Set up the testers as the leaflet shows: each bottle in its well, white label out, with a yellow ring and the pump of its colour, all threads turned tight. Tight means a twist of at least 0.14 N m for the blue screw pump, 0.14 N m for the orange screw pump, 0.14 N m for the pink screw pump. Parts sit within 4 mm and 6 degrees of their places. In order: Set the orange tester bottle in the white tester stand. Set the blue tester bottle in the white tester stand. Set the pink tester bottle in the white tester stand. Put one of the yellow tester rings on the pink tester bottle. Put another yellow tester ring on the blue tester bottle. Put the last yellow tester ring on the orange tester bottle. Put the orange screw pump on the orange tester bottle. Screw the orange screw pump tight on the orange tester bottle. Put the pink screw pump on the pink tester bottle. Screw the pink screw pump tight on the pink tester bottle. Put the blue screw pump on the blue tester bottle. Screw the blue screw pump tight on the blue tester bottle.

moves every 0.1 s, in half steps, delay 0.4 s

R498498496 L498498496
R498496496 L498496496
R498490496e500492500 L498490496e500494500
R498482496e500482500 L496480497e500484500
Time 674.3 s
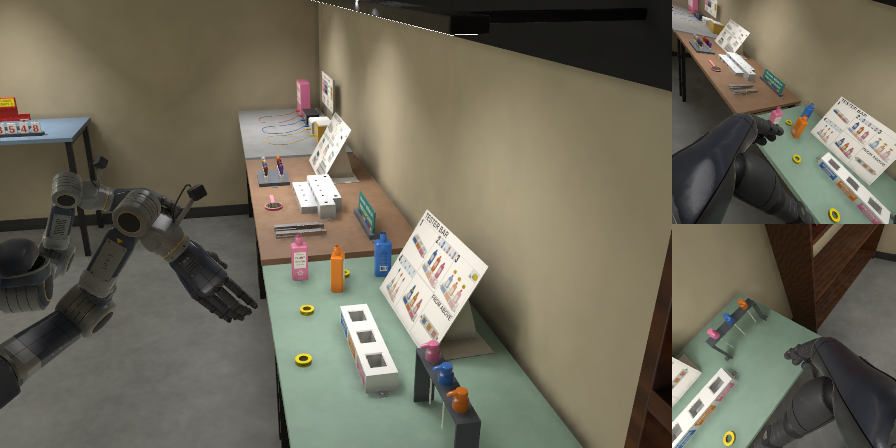C522 R449643510541567561554536424096t515488623i521606624m504606625r487607622l472604602e369661519 L388645611583552480476502403096t515512623i521394624m504394625r487393622l472396602e304681626

R496474497e498474501 L496472497e499476498
R496464497e500466500 L496464497e500468500
R497456499e502460499 L498456496e501460502
R498450496e504454498 L499450498e504454503
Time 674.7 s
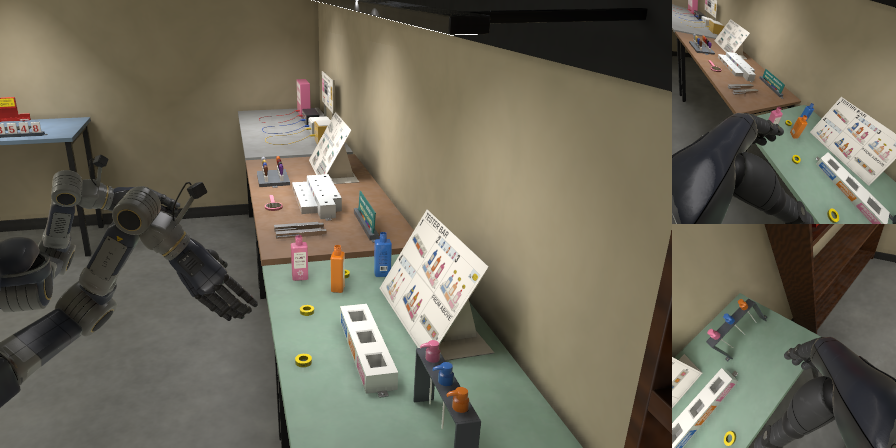C522 R449642510541567561554536424096t515488623i521606624m504606625r487607622l472604602e369660519 L388644611583552480476501403096t515512623i521394624m504394625r487393622l472396602e304680626

R498450496e502452499 L499448498e503452501
R498454496e502456499 L498452496e500456500
R498454496e500456500 L498454496e500458500
R498456496e500458500 L496456497e500460500
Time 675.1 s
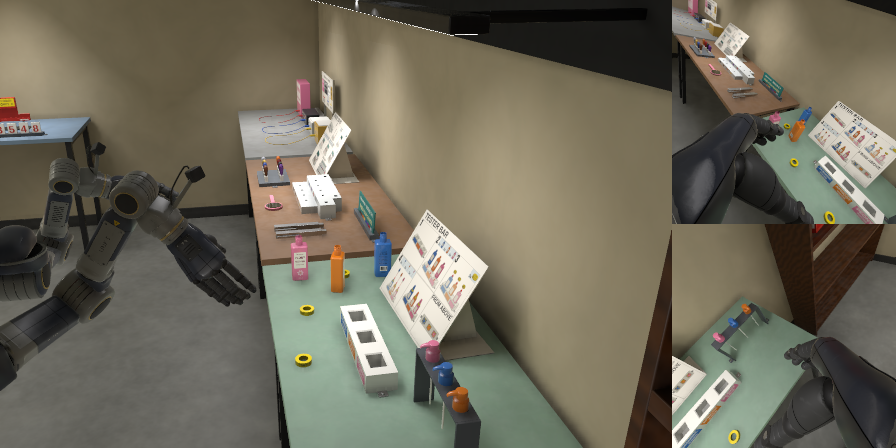C522 R449635510541568561554536424096t515488623i521606624m504606625r487607622l472604602e369653519 L388637611583552480476501403096t515512623i521394624m504394625r487393622l472396602e304673626

R496460497e500462500 L496460497e500464500
R496464497e500464500 L498462496e500466500
R498460496e500462500 L498458496e502462499
R498456496e500458500 L498456496e500458500
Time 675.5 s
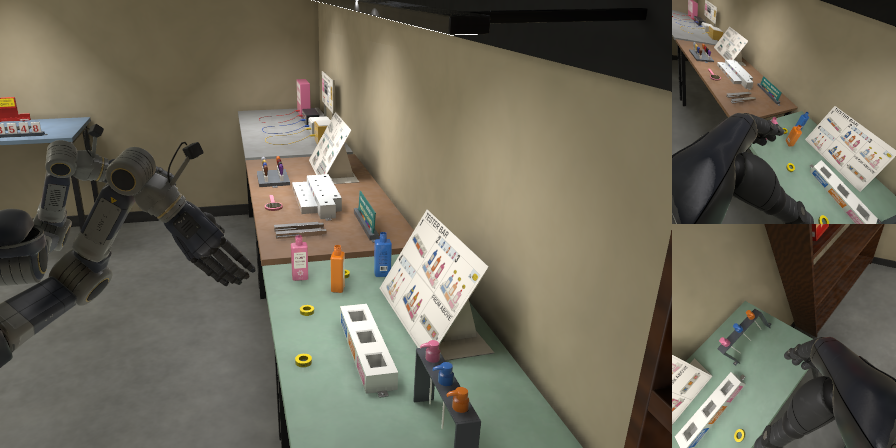C522 R449623510541568561554536424096t515488623i521606624m504606625r487607622l472604602e370642519 L388625611583552480476502403096t515512623i521394624m504394625r487393622l472396602e305662627

R498458496e500460500 L498458496e500462500
R498458496e500460500 L498456496e502460499
R498456496e500458500 L496454497e502458499
R498454496e500456500 L496454497e500458500
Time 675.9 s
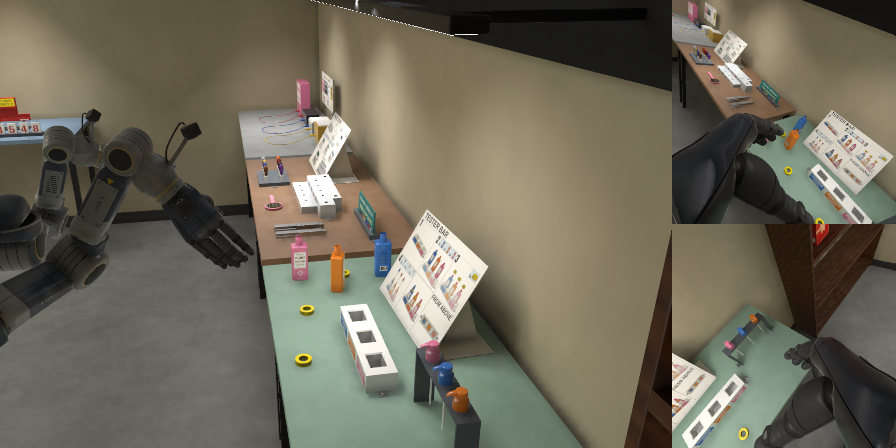C522 R449614510541567561554536424096t515488623i521606624m504606625r487607622l472604602e370633519 L388616611583552480476501403096t515512623i521394624m504394625r487393622l472396602e305653627

R496458497e500460500 L498458496e500462500
R496460497e500460500 L498458496e500462500
R498458496e500460500 L498458496e500460500
R498460496e500462500 L498460496e500464500
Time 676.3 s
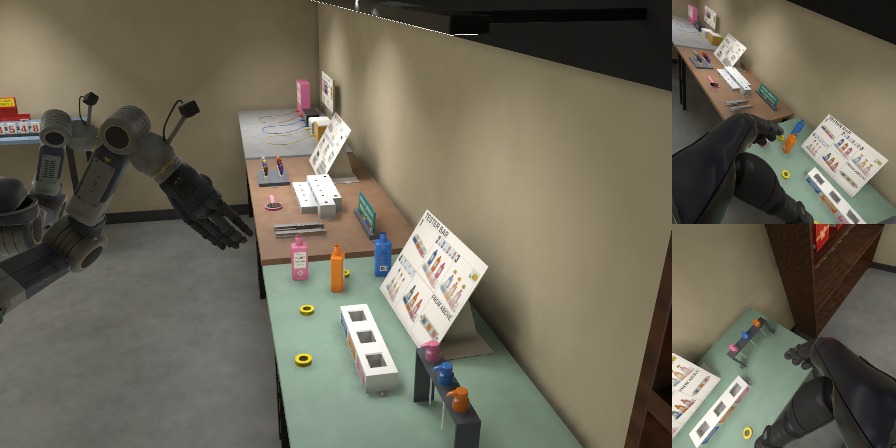C522 R449605510541567561554536424096t515488623i521606624m504606625r487607622l472604602e370624519 L388607611583552480476501403096t515512623i521394624m504394625r487393622l472396602e305644627

R498458496e500460500 L498458496e500462500
R498458496e500460500 L498458496e500462500
R498460496e500460500 L496458497e500462500
R496462497e500462500 L496460497e500464500
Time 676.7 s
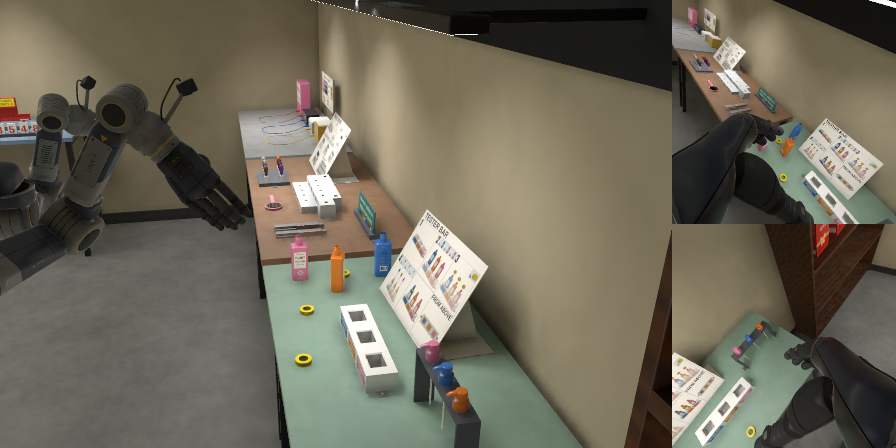C522 R449596510541568561554536424096t515488623i521606624m504606625r487607622l472604602e370615519 L388598611583552480476502403096t515512623i521394624m504394625r487393622l472396602e305635627

R496462497e500464500 L496460497e500464500
R498462496e500464500 L498462496e500466500
R498462496e500464500 L498462496e500466500
R498466496e500466500 L497466495e499468498
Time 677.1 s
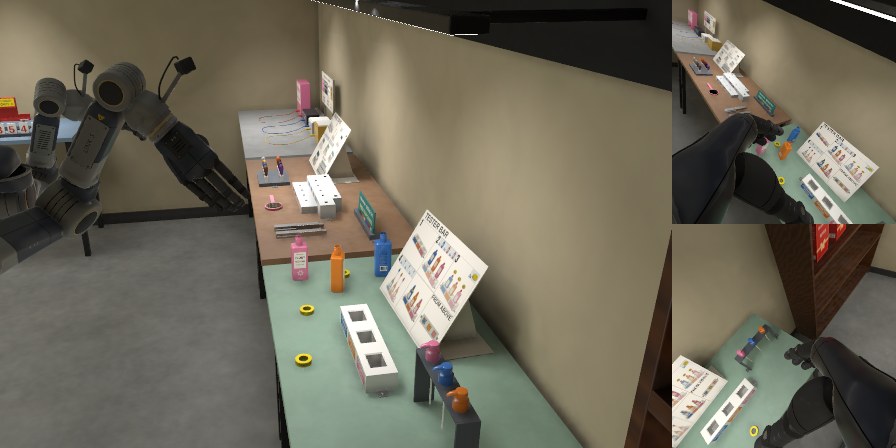C522 R449587510541568561554536424096t515488623i521606624m504606625r487607622l472604602e370606519 L388589611583552480476501403096t515512623i521394624m504394625r487393622l472396602e305626627

R496472497e497472504 L497472495e498476496
R496482497e496482502 L496480497e498482496
R498492496 L496490497
R498496496
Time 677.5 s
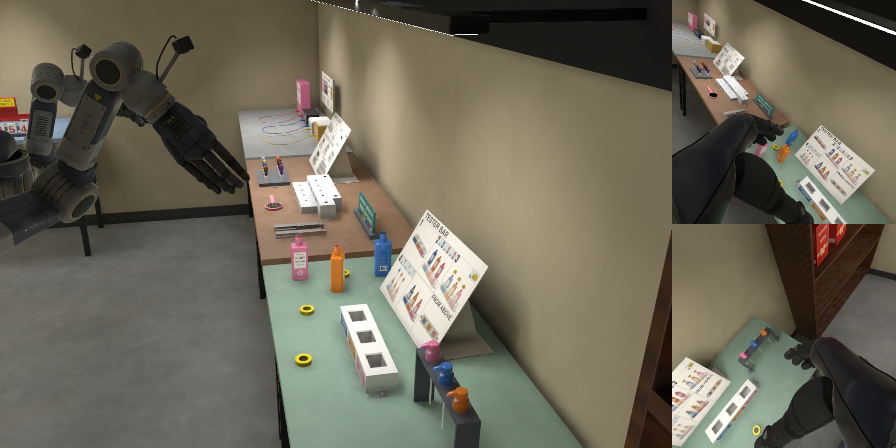C522 R449579510541568561554536424096t515488623i521606624m504606625r487607622l472604602e370598519 L388581611583552480476501403096t515512623i521394624m504394625r487393622l472396602e305618627

hold
hold
hold
R495514485500494496500e487506506 L507506490500502500500
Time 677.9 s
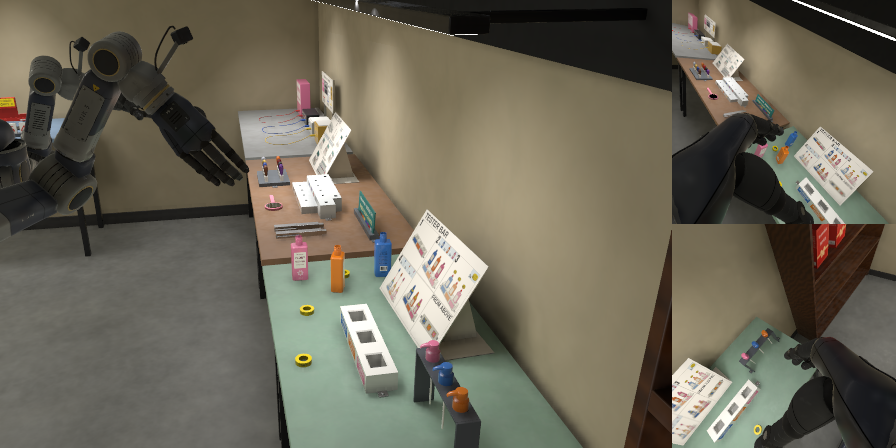C522 R449576510541568561554536424096t515488623i521606624m504606625r487607622l472604602e369593520 L388578611583552480476501403096t515512623i521394624m504394625r487393622l472396602e304614626

R494532472498488492500e475516512 L517518485501506502500
R493556457497480488500e480530509 L532532478502510504500
R494574445497474484500 L545542472502514504500
R495582438497472484500 L553550471502516504500
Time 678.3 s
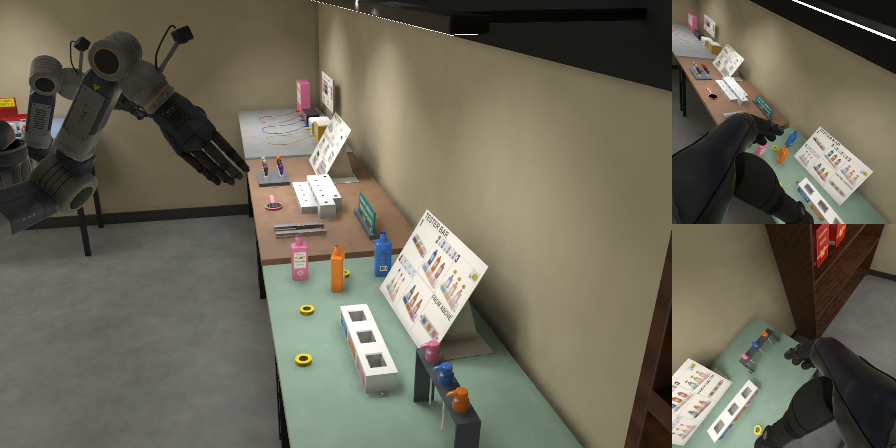C522 R449576510541568561554536424096t515488623i521606624m504606625r487607622l472604602e369593519 L388578611583552480476501403096t515512623i521394624m504394625r487393622l472396602e304614626

R494584436496470482500 L555554467503516505500
R493586437496470482500 L555554466503516505500
R493584437494470483500 L555554467502516504500e525534488
R493584437494470483500 L554554468502516504500
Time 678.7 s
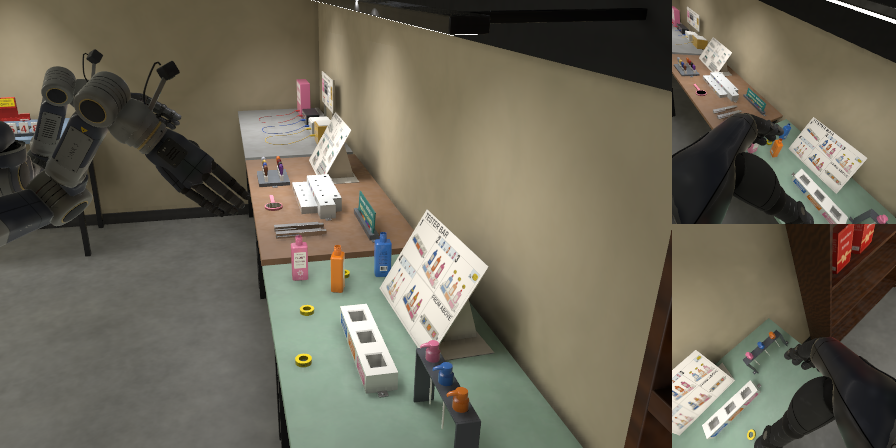C522 R448590501537565567570528434096t515488623i521606624m504606625r487607622l472604602e366600521 L397586606579555473467501405096t515512623i521394624m504394625r487393622l472396602e308618626

R491584438496470482500 L552554469503516505500
R492582440496470482500 L550552470503516505500
R495574443496472482500 L546546472502514504500
R496558453496480486500 L535532479501510502500
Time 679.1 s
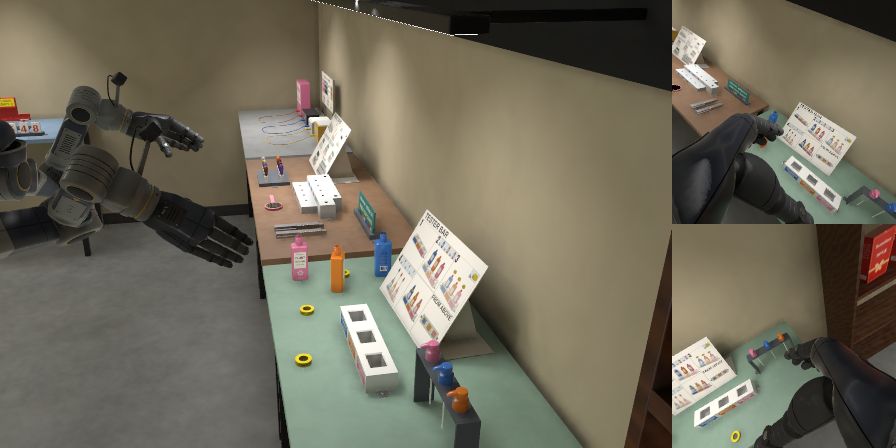C522 R447609488529563573586516452096t515488623i521606624m504606625r487607622l472604602e370610519 L410599599573558465456501410096t515512623i521394624m504394625r487393622l472396602e315626624

R495538469498486492500 L520520486501506502500e510504498
R493518486 L507508492
R496504495499498498500
hold
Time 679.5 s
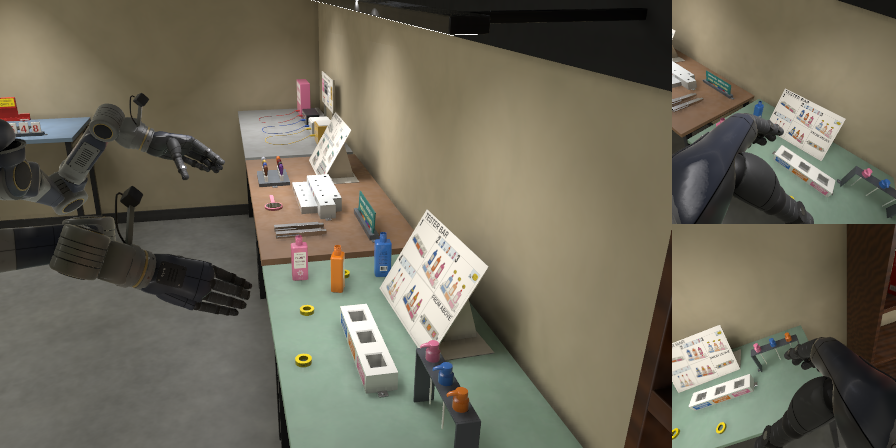C522 R446626476521561576596503471096t515488623i521606624m504606625r487607622l472604602e381619511 L420610593567561457445501416096t515512623i521394624m504394625r487393622l472396602e321633621

hold
hold
hold
R497498495 L497498495
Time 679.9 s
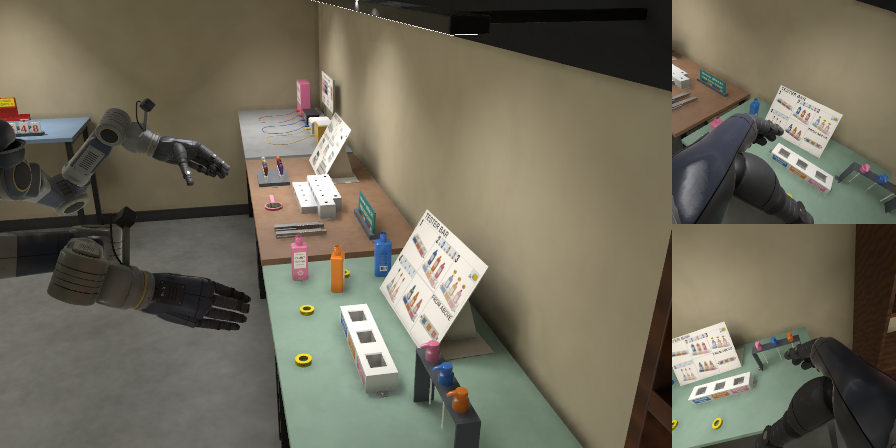C522 R445630474520561577597499476096t515488623i521606624m504606625r487607622l472604602e384622507 L422612592565562456444500417096t515512623i521394624m504394625r487393622l472396602e322634621

R497498493 L495496494
hold
hold
L498498496
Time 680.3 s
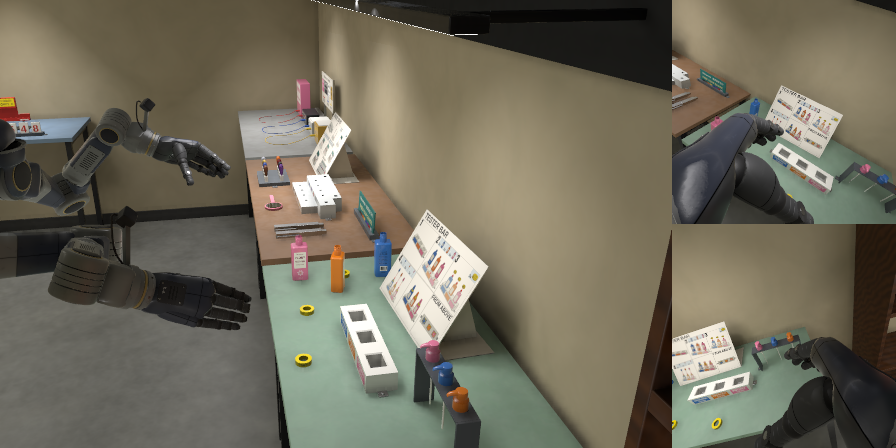C522 R445630474519561576597500476096t515488623i521606624m504606625r487607622l472604602e384622507 L423612592565562456444500417096t515512623i521394624m504394625r487393622l472396602e322634621

hold
Re499508498
Re497542484
Re494574468
Re491584458
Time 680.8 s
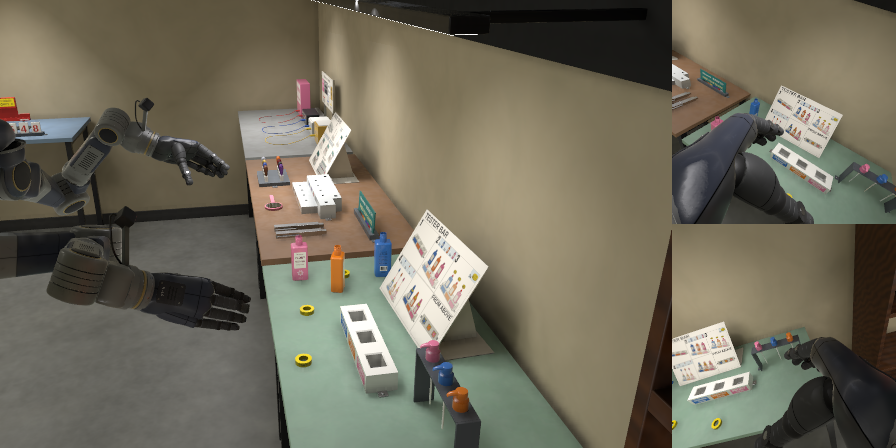C522 R445630473520561576597500476096t515488623i521606624m504606625r487607622l472604602e385622507 L422612592566562456444500417096t515512623i521394624m504394625r487393622l472396602e322633621

Re489578452
Re489572448
Re489568443
Re487564440
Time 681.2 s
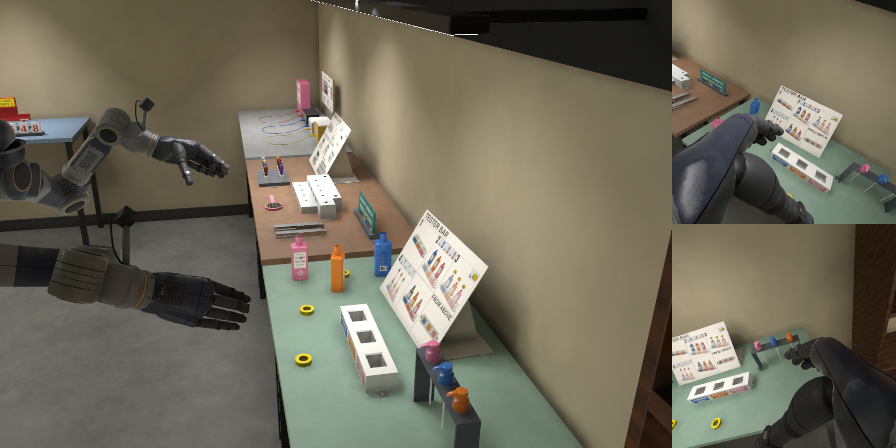C522 R445630473520562576597500475096t515488623i521606624m504606625r487607622l472604602e384631503 L422612592565562456444500417096t515512623i521394624m504394625r487393622l472396602e323633621

Re486556438
Re487550435
Re487544435
Re487538435
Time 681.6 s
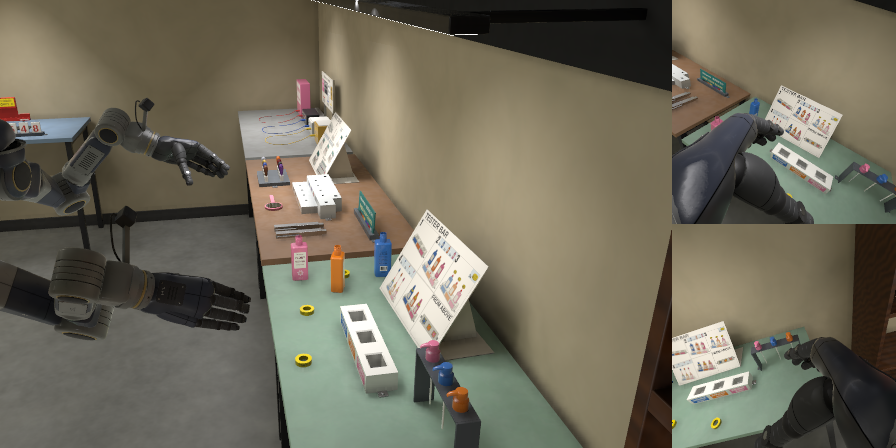C522 R445630473520562576597500475096t515488623i521606624m504606625r487607622l472604602e381647492 L422612592565562456444500417096t515512623i521394624m504394625r487393622l472396602e323633621

Re487532435
R497500499e486526438
Re488522442
Re492512460
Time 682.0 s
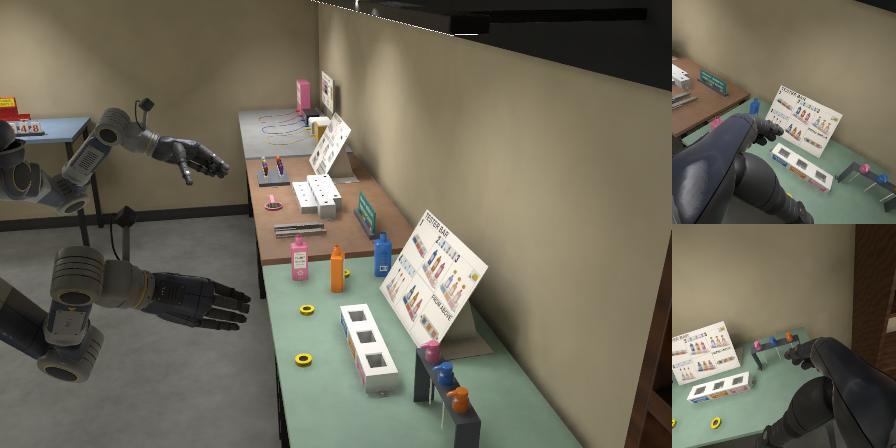C522 R445630473520562576597500475096t515488623i521606624m504606625r487607622l472604602e379658478 L422612592565562456444500417096t515512623i521394624m504394625r487393622l472396602e323633621

hold
hold
hold
B501501500
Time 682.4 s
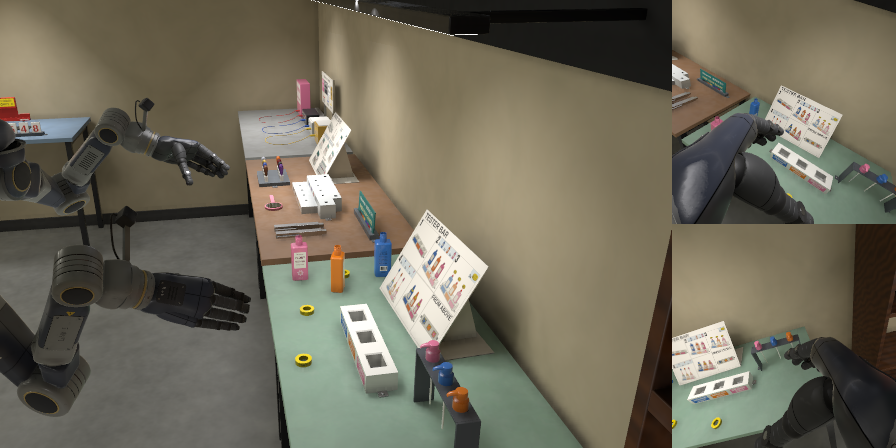C522 R445630473520562576597500475096t515488623i521606624m504606625r487607622l472604602e376665464 L422612592565562456444500417096t515512623i521394624m504394625r487393622l472396602e323633621

B506503500
B513506500
B519510500
B525514499
B531517499
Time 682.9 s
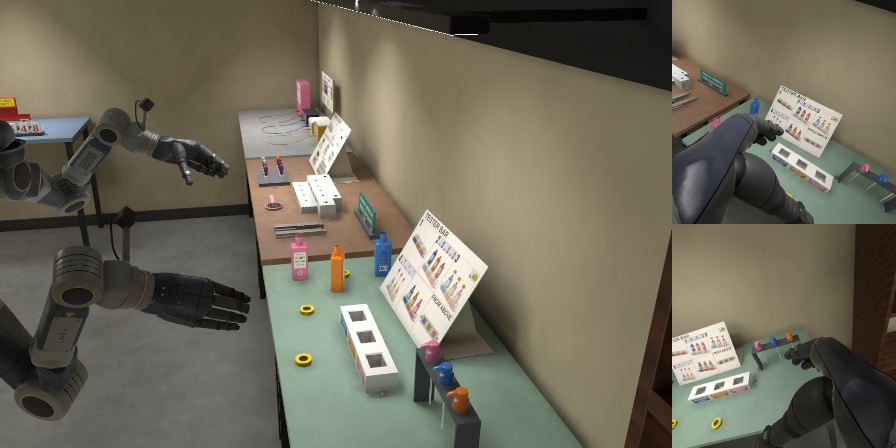C522 R445630473520561576597500475096t515488623i521606624m504606625r487607622l472604602e375665462 L422612592565562456444500417096t515512623i521394624m504394625r487393622l472396602e323633621

B537519500
B541521500
B545524499
B549526499
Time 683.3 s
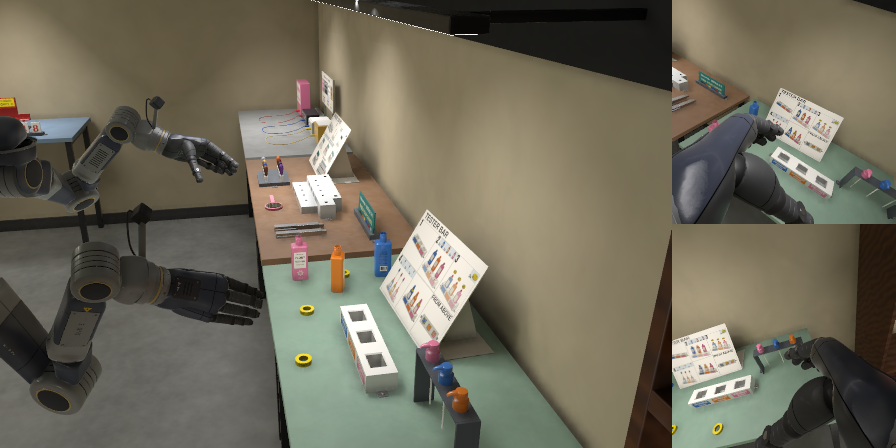C522 R452630478520561577597499475096t515488623i521606624m504606625r487607622l472604602e382665468 L429612596566562456444501417096t515512623i521394624m504394625r487393622l472396602e330633627

B552528499
B555529499
B556529499
B557530499
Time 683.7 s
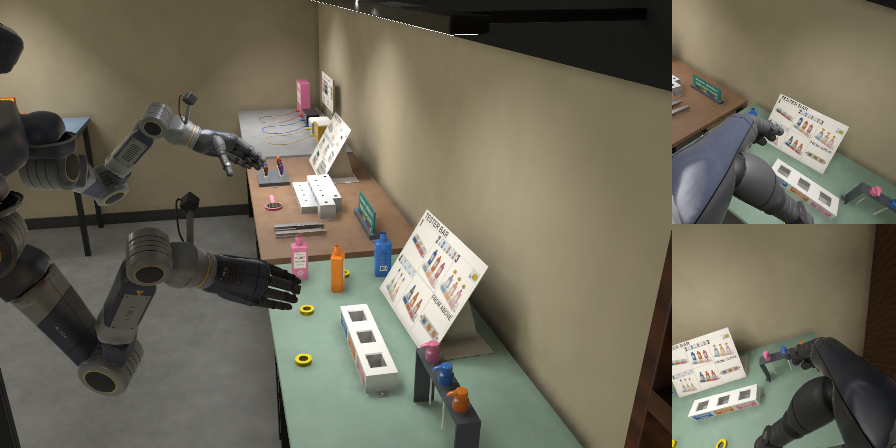C522 R468630491520561576597499475096t515488623i521606624m504606625r487607622l472604602e398665480 L445612609565562456444500417096t515512623i521394624m504394625r487393622l472396602e346633639

B557530499
B556529499
B554528500
B552528500
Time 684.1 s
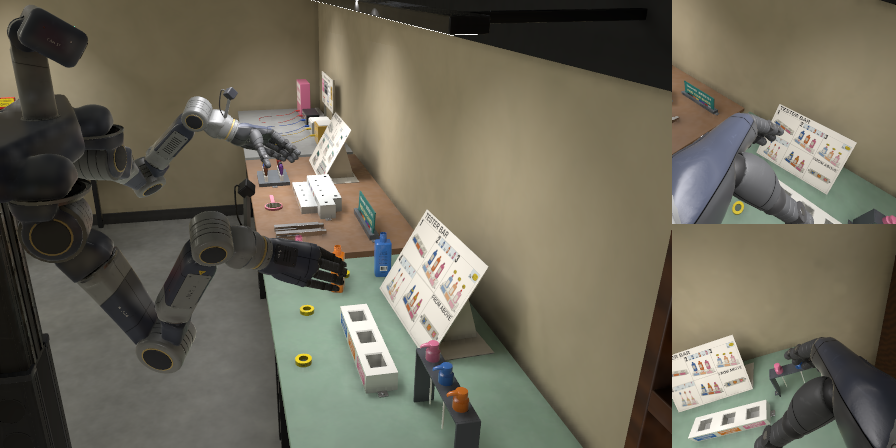C522 R489630507520561576597499475096t515488623i521606624m504606625r487607622l472604602e419665497 L467612626565562456444500417096t515512623i521394624m504394625r487393622l472396602e367633656

B550526499
B546524499
B541522499
B536520500
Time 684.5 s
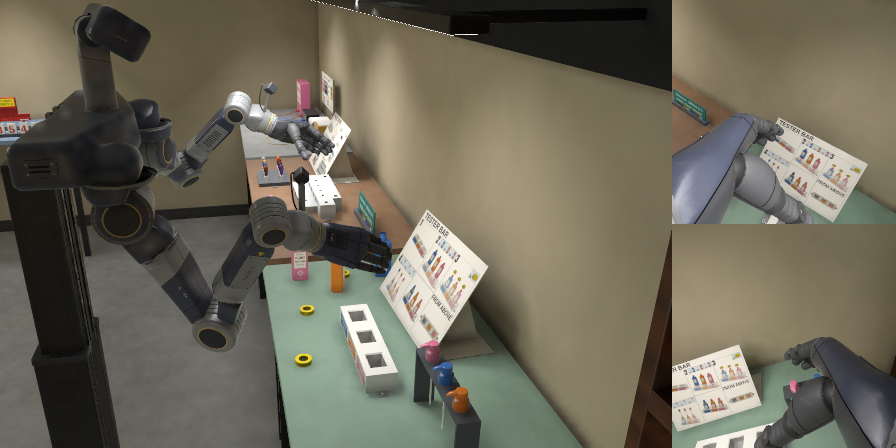C522 R511630524520562576597500475096t515488623i521606624m504606625r487607622l472604602e441665514 L489612643565562456444500417096t515512623i521394624m504394625r487393622l472396602e389633673

B531517500
B526513500
B520510499
B513507499
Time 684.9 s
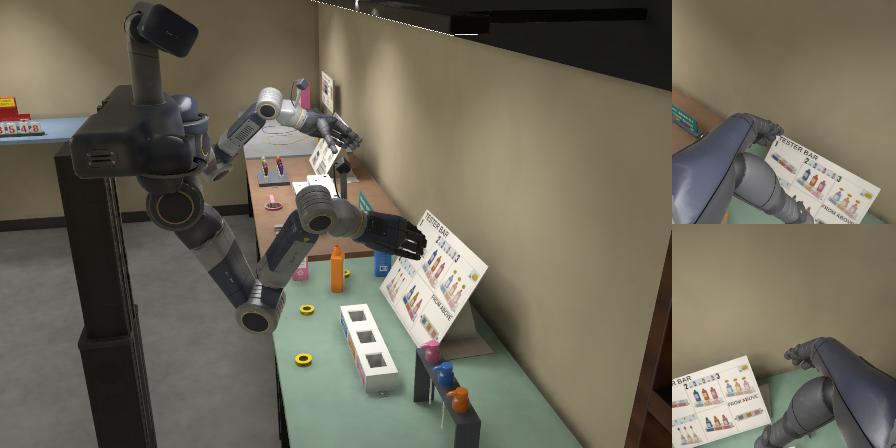C522 R529630539520562576597500474096t515488623i521606624m504606625r487607622l472604602e459665528 L508612658565562455443500418096t515512623i521394624m504394625r487393622l472396602e408633688

B506503500
hold
hold
hold
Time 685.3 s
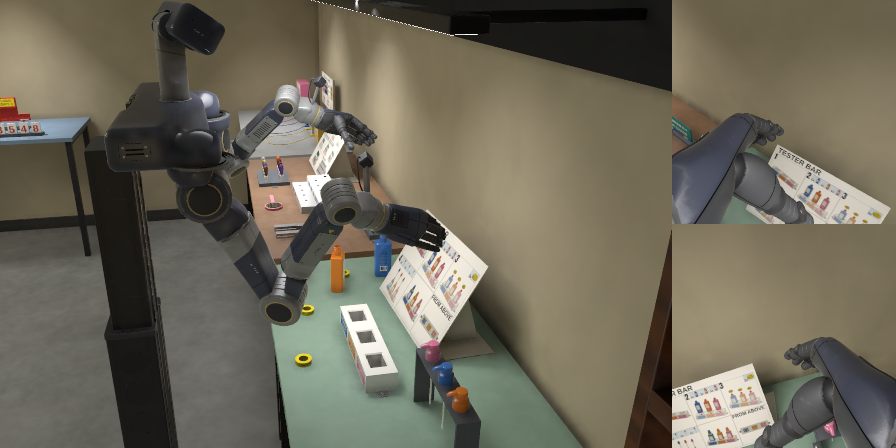C522 R539630547520562576597499474096t515488623i521606624m504606625r487607622l472604602e469665536 L518612666565562455443500418096t515512623i521394624m504394625r487393622l472396602e418633696

hold
R503502501501500502500
hold
hold
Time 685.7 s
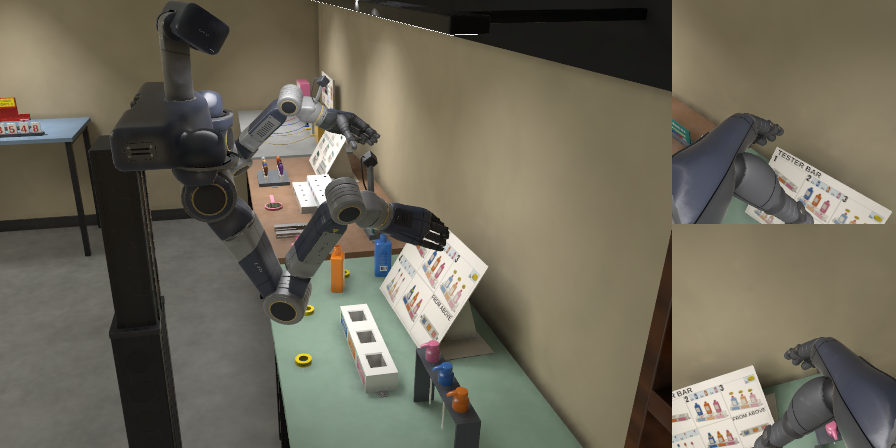C522 R540630547521561576597499474096t515488623i521606624m504606625r487607622l472604602e471665537 L519612666565562456443500418096t515512623i521394624m504394625r487393622l472396602e420633697

hold
L494500496t500499500i500501500m500501500r500501500
L492516502502498504500t500491501i500509501m500509500r500509500l500507504
L488536508503494507500t500489501i500513501m500512500r500512500l500509505
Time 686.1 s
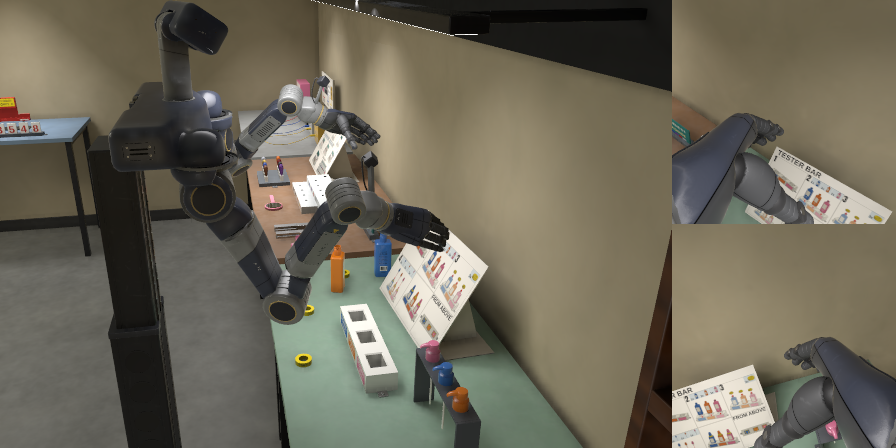C522 R541630547520561576597500474096t515488623i521606624m504606625r487607622l472604602e471665537 L519612666565562455443500418096t515512623i521394624m504394625r487393622l472396602e420633697

L482560513506490513500t500487501i500513501m500512500r500512500l501509504
L475580516507488519500t500494500i500505500m500505500r500505500l501504502e469526486
L471590518508488521500t500495500i500503500m500505500r500505500l500502501e464526484
L470592521509486520500t500491500i500504500m500503500l500503501e466530479
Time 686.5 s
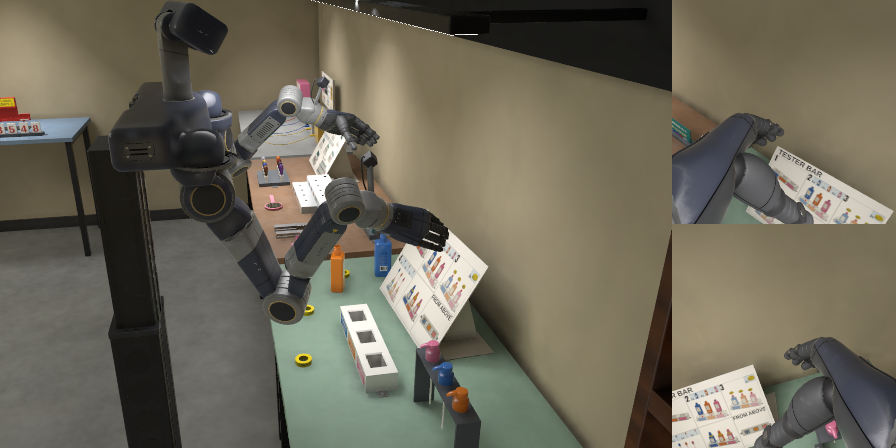C522 R540630547520561576597500474096t515488623i521606624m504606625r487607622l472604602e471665537 L519614667565563456444500417096t515509624i521398625m504396625r487396622l472397603e419634696

L470592521509486520500t500499500i500501500l500501500e469530477
L472592520509486520500l500501501e472528478
L472594520508486521500l500501501e474526477
L472594520508486521500e476522476
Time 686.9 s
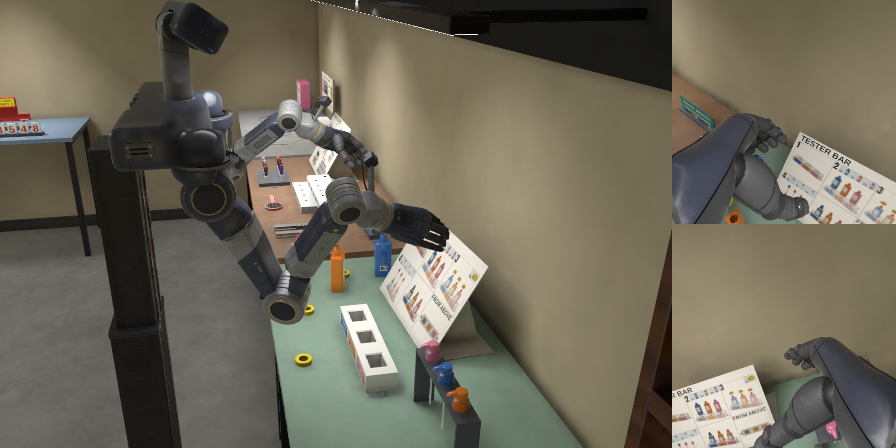C522 R541630547520561576597500474096t515488623i521606624m504606625r487607622l472604602e471665537 L514631671560572464451498413074t515498624i521409626m504407625r488407622l472405607e413640693

L472594520510486522500l500501500e478520477
L472594520510486522500e484518479
L472594520508486521500e487516482
L473594522508486521500e491516485
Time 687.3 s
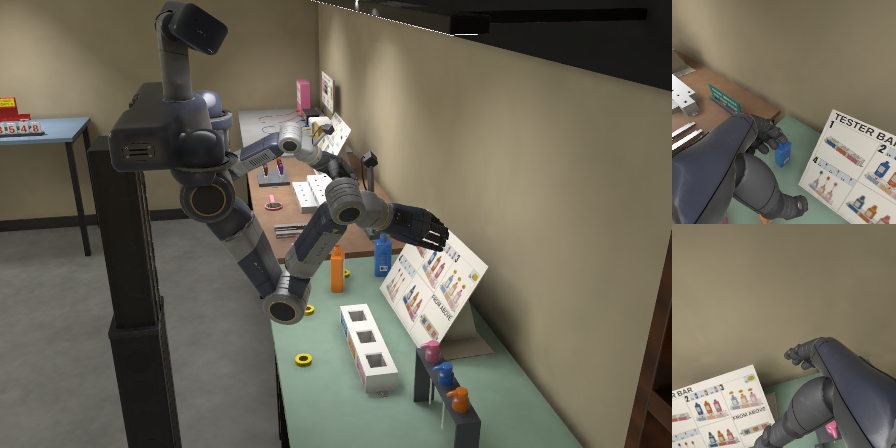C522 R541630547520561576597500474096t515488623i521606624m504606625r487607622l472604602e471665537 L508652676551582475461497408071t515496624i521411626m504410625r488410622l472407608e405647687

L473590522509486520500e496514486
L474584519508488518500e499512489
L480566514505490515500e503510492
L486544509505494511500
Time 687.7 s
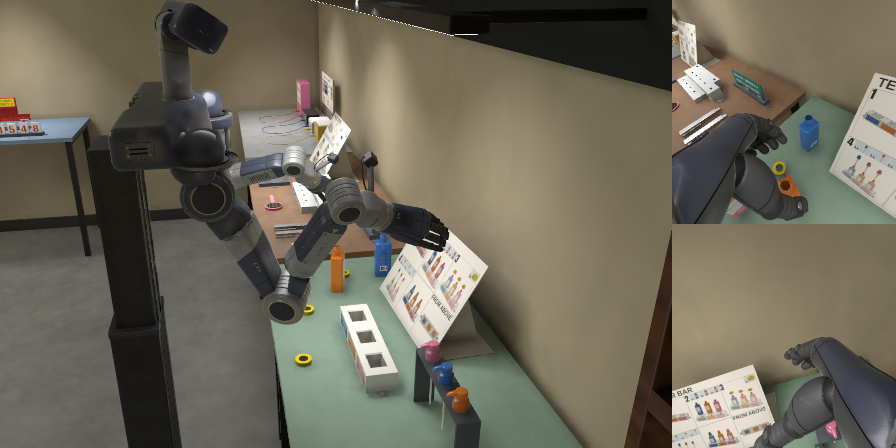C522 R541630547520561576597500474096t515488623i521606624m504606625r487607622l472604602e471665537 L501674681539591486471497404071t515496624i521410626m504410625r488410622l473412609e401651682

L493520503
L496504500
hold
hold
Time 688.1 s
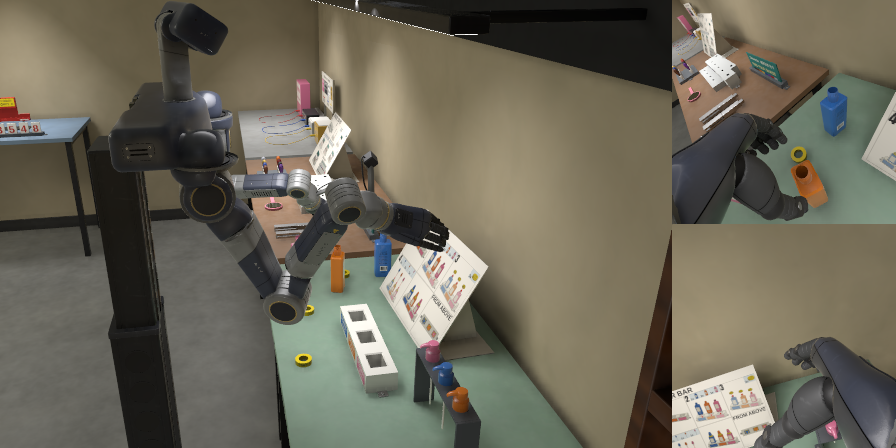C522 R541630547520561576597500474096t515488623i521606624m504606625r487607622l472604602e471665537 L496692686528596494481499402071t515496624i521410626m504410625r488410622l473412609e400654679

hold
hold
hold
L498500501
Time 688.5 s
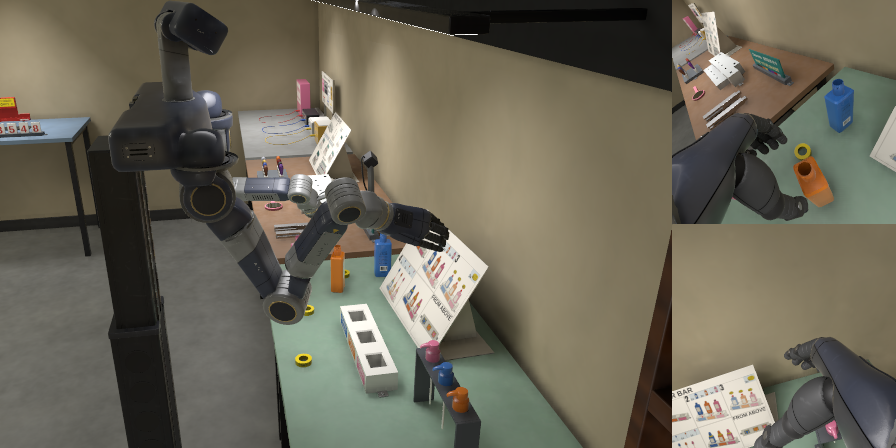C522 R541630547520561576597500474096t515488623i521606624m504606625r487607622l472604602e471665537 L495695687526597496481500402071t515496624i521410626m504410625r488410622l473412609e400654679

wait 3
L498512496500498500500
L502528495498496501500
L507544492498496501500
L511554490
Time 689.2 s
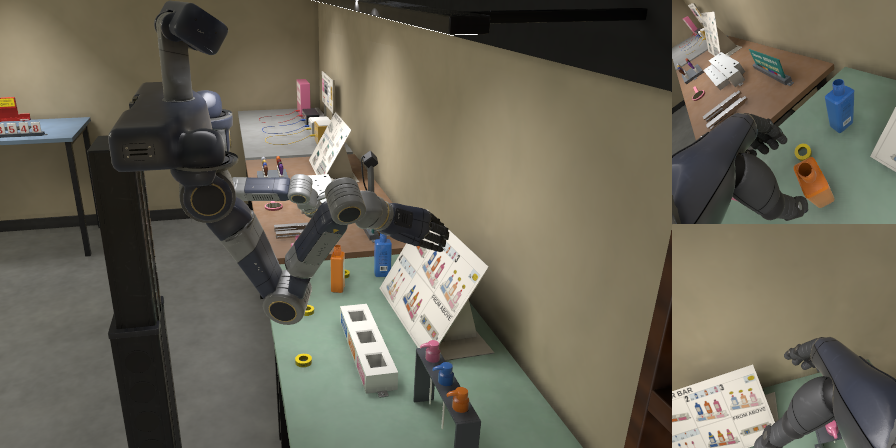C522 R541630547520561576597500474096t515488623i521606624m504606625r487607622l472604602e471665537 L495695687526597495481500402071t515496624i521410626m504410625r488410622l473412609e400654679

L511556495e514510491
L511550495e514508493
L509540496e514508491
L505528497e510508493
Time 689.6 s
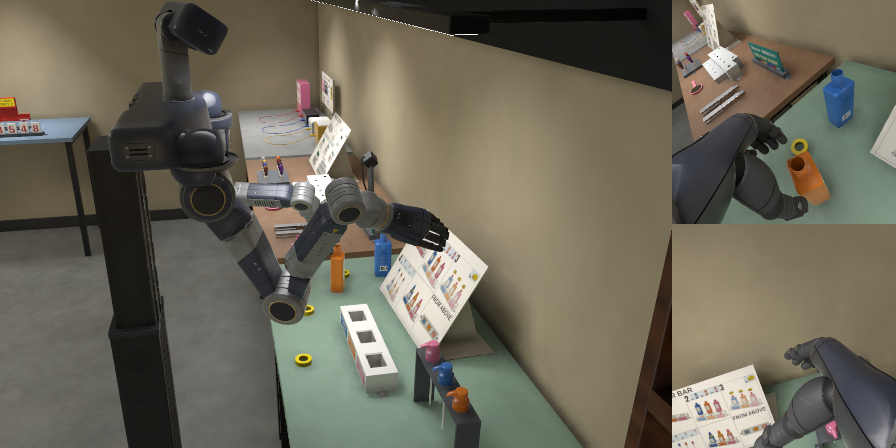C522 R541630547520561576597500474096t515488623i521606624m504606625r487607622l472604602e471665537 L496703686525597495484499401071t515496624i521410626m504410625r488410622l473412609e401656677

L501514497
hold
hold
hold
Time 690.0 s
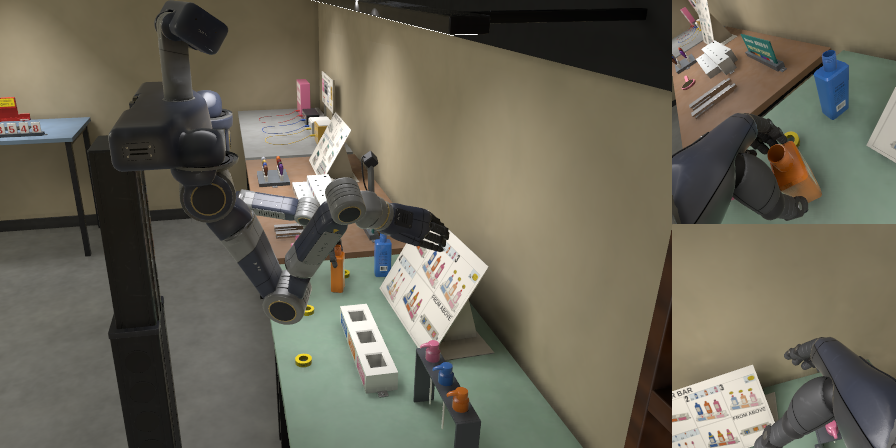C522 R541630547520561576597500474096t515488623i521606624m504606625r487607622l472604602e471665537 L499713686525597495484499401071t515496624i521410626m504410625r488410622l473412609e403658675

Lt500491500i500508500m500508500r500508500l499506500
Lt500488500i500511500m500512500r500512500l499509500
Lt500488500i500511500m500512500r500512500
Lt500495500i500502500m500501500r500505500l500502499
Lt501482497i500508499m500503499r500502500
Lt503465491i499517497m500508498
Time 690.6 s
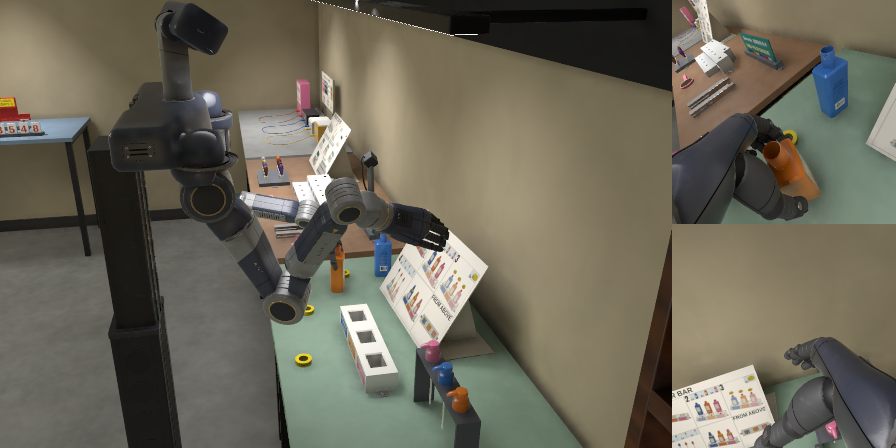C522 R541630547520561576597500474096t515488623i521606624m504606625r487607622l472604602e471665537 L499714686525597495484499401068t515495624i521412626m504412625r488411622l473413610e404659674

Lt504457485i499523495m500512497
Lt503462488
Li500525495m500515497r500505500l500505500
Lt502469491i500521496m501514497
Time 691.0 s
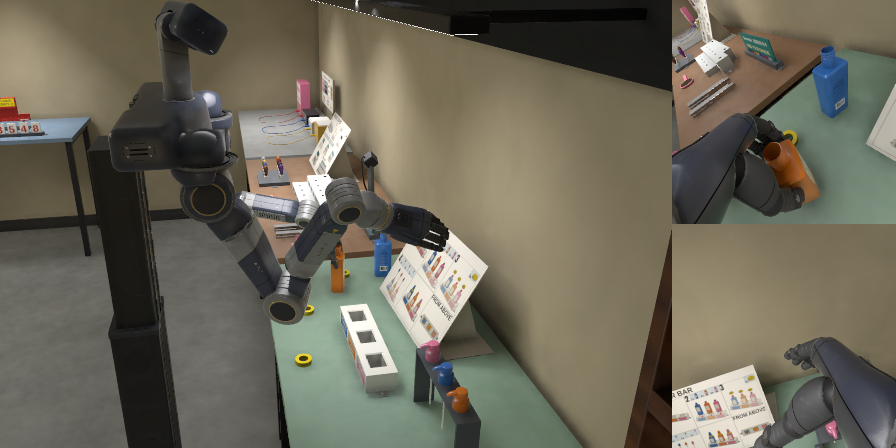C522 R541630547520561576597500474096t515488623i521606624m504606625r487607622l472604602e471665537 L499714686525597495484499401051t515485624i521420626m504419625r488422622l472420609e404659674

Lt502474494i500518497m501511498
Lt501481496i500514498m500509498
Lt500486498i500511499m500507499
Lt500489498i500509499m500506499
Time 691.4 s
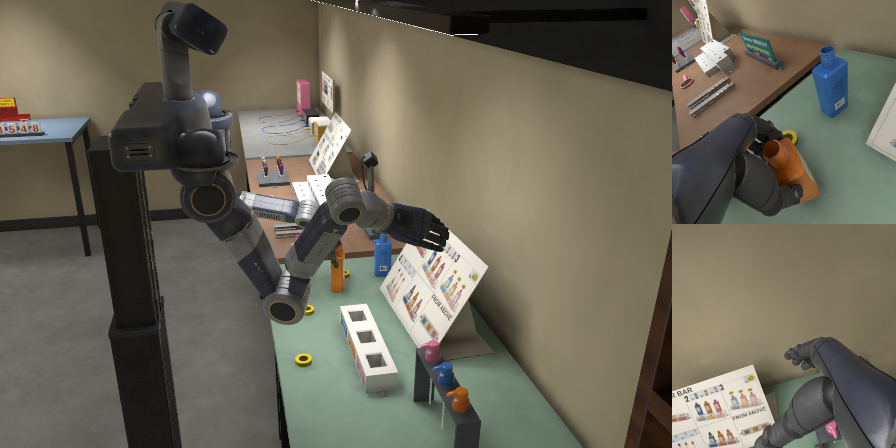C522 R541630547520561576597500474096t515488623i521606624m504606625r487607622l472604602e471665537 L499714686525597495484499401048t515482624i521419625m504419625r488423622l472421609e404659674

L497486499t500490498i500508499m500507499
L499468498t501487498i500510499
L501452488502510499500t501480497i499513499m500508499
L504442471500528500500t502476495i499514498m500508498
L505446460500540500500e490466536
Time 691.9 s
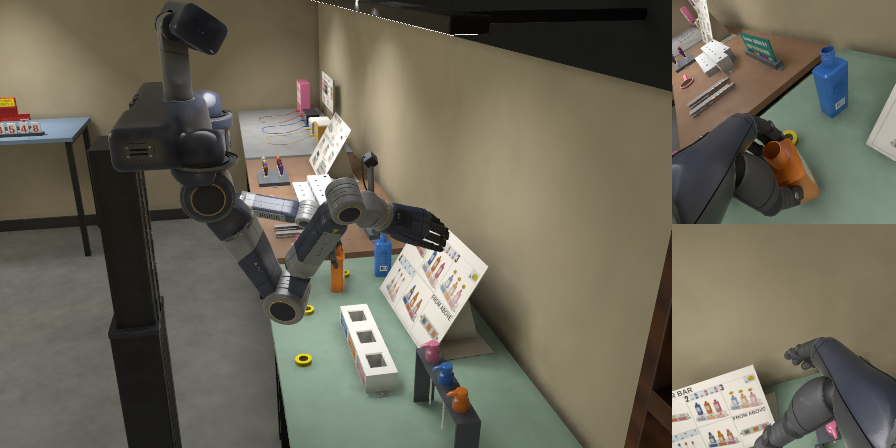C522 R541630547520561576597500474096t515488623i521606624m504606625r487607622l472604602e471665537 L499714686525597495484499401049t515484624i521420625m504419625r488427622l472425609e404659674

L508462452500546500500t502478496i500513498e491464537
L509474449500548500500t502479496e493466532
L509478449499548498500e497464532
L511480448499548498500t502481497i500512499m500507499
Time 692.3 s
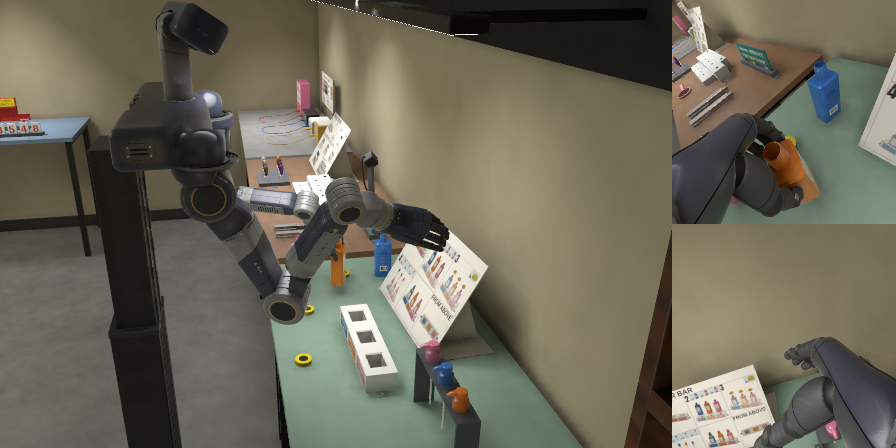C522 R541630547520561576597500474096t515488623i521606624m504606625r487607622l472604602e471665537 L500705683525597493474500403049t515484624i521421626m504420626r488427622l472425609e403657677

L511482448500548500500i500512498
L510486447500548500500i500511498
L510488447500548500500t501482497
L510488447500550500500e530452537
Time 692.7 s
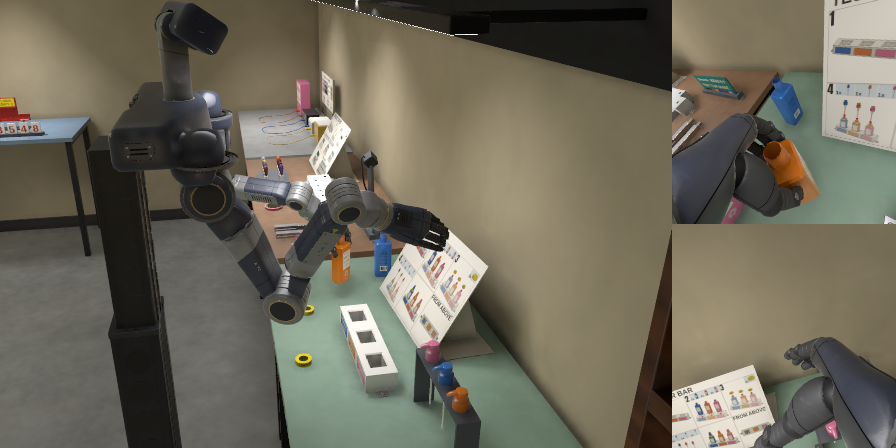C522 R541630547520561576597500474096t515488623i521606624m504606625r487607622l472604602e471665537 L502699672521597485442500418049t515484624i521421626m504420625r488427622l472425609e401649685

L510490447499548498500e539446537
L512492446497548499500e546448532
L512494446500548500500e555448527
L511494444500548500500e565442525
